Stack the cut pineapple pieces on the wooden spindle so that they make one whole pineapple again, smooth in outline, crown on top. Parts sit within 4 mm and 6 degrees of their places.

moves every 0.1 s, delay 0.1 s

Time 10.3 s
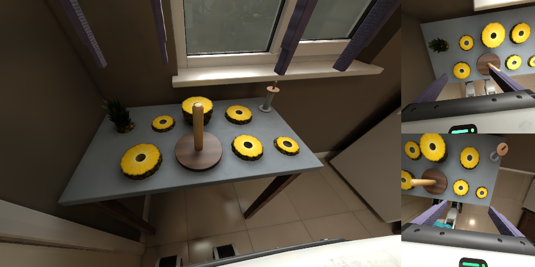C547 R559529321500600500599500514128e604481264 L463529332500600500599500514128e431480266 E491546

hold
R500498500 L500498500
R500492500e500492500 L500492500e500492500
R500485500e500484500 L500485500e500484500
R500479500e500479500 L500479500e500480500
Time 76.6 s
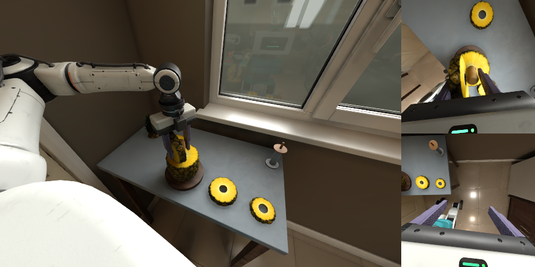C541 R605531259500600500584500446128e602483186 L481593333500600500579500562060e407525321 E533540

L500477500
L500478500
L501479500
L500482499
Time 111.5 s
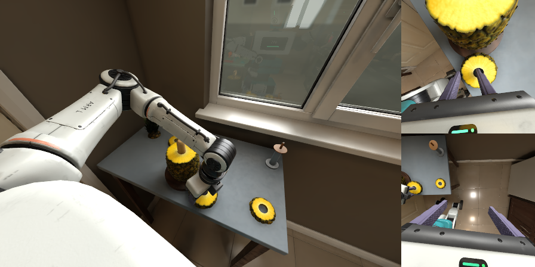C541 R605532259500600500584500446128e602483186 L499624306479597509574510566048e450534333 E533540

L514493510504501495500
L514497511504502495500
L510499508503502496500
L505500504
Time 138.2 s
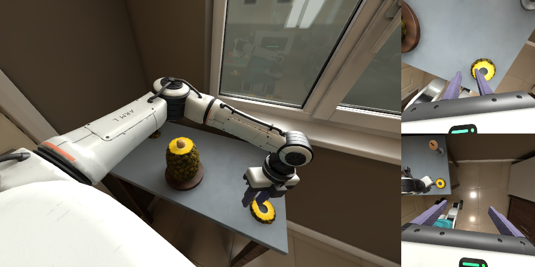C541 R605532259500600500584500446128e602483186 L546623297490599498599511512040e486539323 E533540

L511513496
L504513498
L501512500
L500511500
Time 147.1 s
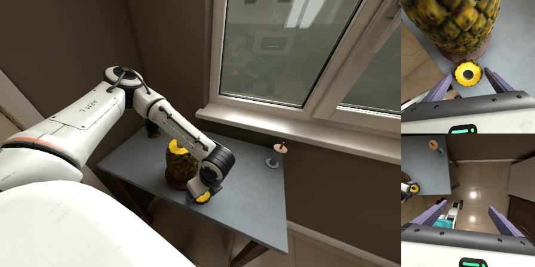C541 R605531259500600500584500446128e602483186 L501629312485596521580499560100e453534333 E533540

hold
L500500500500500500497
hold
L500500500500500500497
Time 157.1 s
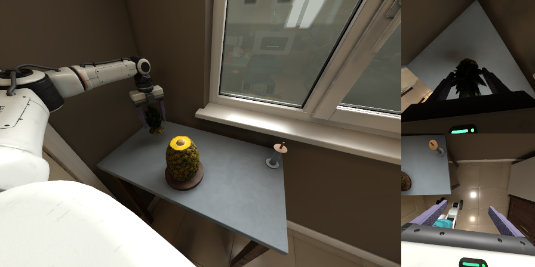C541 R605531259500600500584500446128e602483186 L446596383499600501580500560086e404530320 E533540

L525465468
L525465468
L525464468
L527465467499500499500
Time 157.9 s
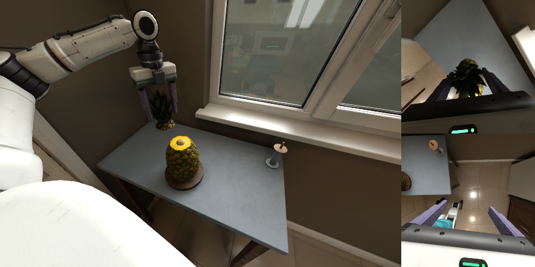C541 R605531259500600500584500446128e602483186 L469569353500600501580500560086e406522319 E533540

L532497459e513490505
L528499465
L521499473
L512500485
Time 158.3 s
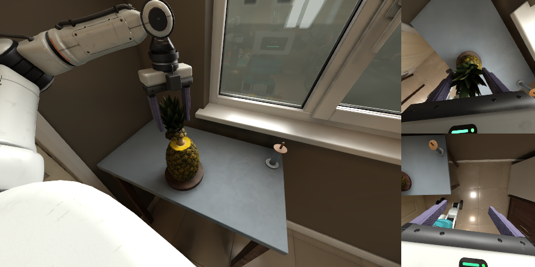C541 R605532259500600500584500446128e602483186 L480568338500600501580500560086e410519321 E533540

L504500495
hold
L500500500
L501501500
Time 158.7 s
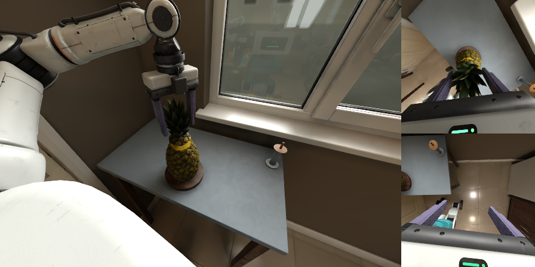C541 R605531259500600500584500446128e602483186 L483568334500600500580500560086e412518321 E533540

L501505500
L500509500
L500510500500499500500
L500509500
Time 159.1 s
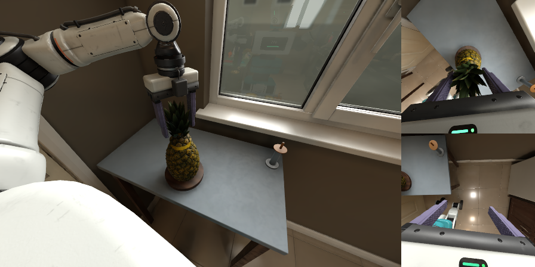C541 R605531259500600500584500446128e602483186 L484570334500600500580500560086e411519322 E533540

L500508500
L500507500
L500504500
hold
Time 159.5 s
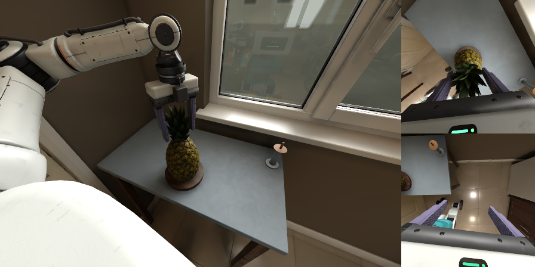C541 R605531259500600500584500446128e602483186 L484573334500600500580500561086e411520322 E533540

L500500500
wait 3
L500500500500500500524
hold
hold
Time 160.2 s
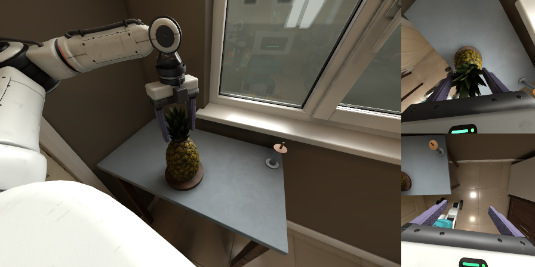C541 R605531259500600500584500446128e602483186 L484574334500600500580500561096e411520322 E533540

hold
hold
hold
L504500495
L512499485
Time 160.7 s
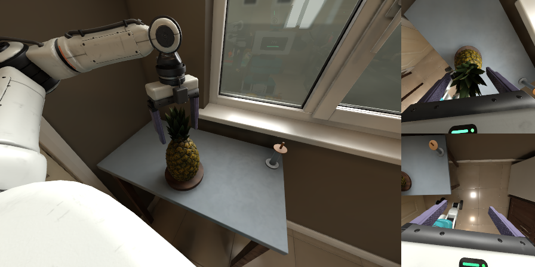C541 R605531259500600500584500446128e602483186 L484574333500600500580500561110e411520322 E533540

L519498476
L524497469
L526496466e524484505
L527494465
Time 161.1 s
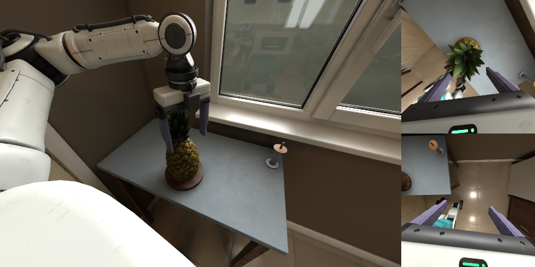C541 R605531259500600500584500446128e602483186 L494573321500600500580500561110e420515324 E533540

L524493469
L519494475
L512497483
L505499493
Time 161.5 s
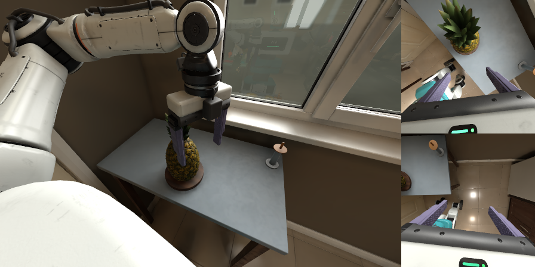C541 R605531259500600500584500446128e602483186 L502570310500600500579500561110e429510325 E533540

hold
hold
L500500500
hold
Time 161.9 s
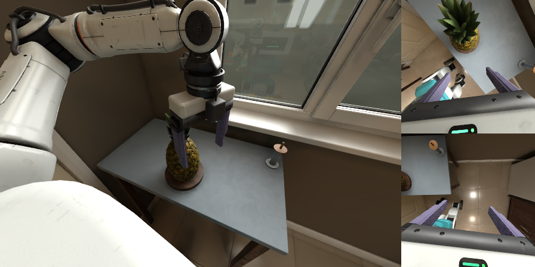C541 R605531259500600500584500446128e602483186 L503570309500600500580500561110e430510325 E533540

hold
hold
hold
hold
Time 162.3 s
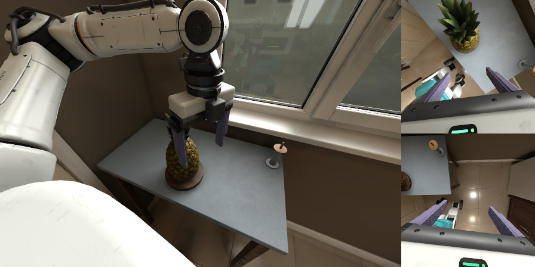C541 R605531259500600500584500446128e602483186 L503570309500600500580500561110e429510325 E533540

hold
hold
hold
hold
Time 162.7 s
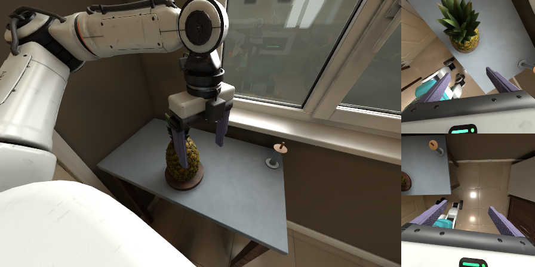C541 R605531259500600500584500446128e602483186 L503570309500600500580500561110e429510325 E533540

done
